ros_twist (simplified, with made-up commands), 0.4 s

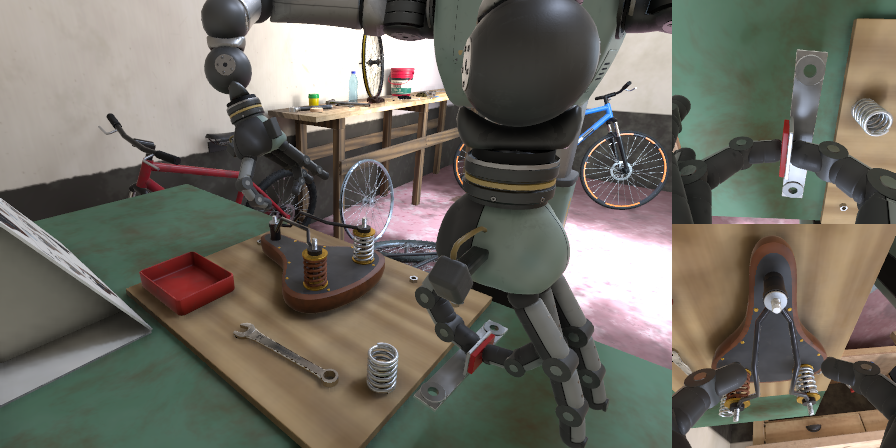R 454 -246 133, -8 40 -91, -100 -5 7, 54, tips 0 -37 133, 23 102 129, 0 35 135, -23 100 131. L 613 176 131, 0 3 -100, -8 -100 -3, 1, tips 0 12 129, 23 -78 145, 0 -7 130, -23 -81 144. Base. Camera 891 248 368, -70 -59 -40, -65 76 0

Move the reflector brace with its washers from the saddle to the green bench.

right_twist: {linear: {x: 0.000, y: 0.000, z: 0.000}, angular: {x: 0.00, y: 0.00, z: 0.00}}
right_gripper: {position: 0.054}
right_thumb: {thumb_x: 0.000, thumb_y: 0.000, thumb_z: 0.000}
right_index: {index_x: 0.000, index_y: 0.000, index_z: 0.000}
right_middle: {middle_x: 0.000, middle_y: 0.000, middle_z: 0.000}
right_ring: {ring_x: 0.000, ring_y: 0.000, ring_z: 0.000}
left_twist: {linear: {x: 0.014, y: 0.021, z: -0.167}, angular: {x: -0.02, y: -0.02, z: 0.00}}
left_gripper: {position: 0.000}
left_thumb: {thumb_x: 0.000, thumb_y: 0.000, thumb_z: 0.000}
left_index: {index_x: 0.000, index_y: 0.000, index_z: 0.000}
left_middle: {middle_x: 0.000, middle_y: 0.000, middle_z: 0.000}
left_ring: {ring_x: 0.000, ring_y: 0.000, ring_z: 0.000}
cmd_vel: {linear: {x: 0.000, y: 0.000}, angular: {z: 0.000}}
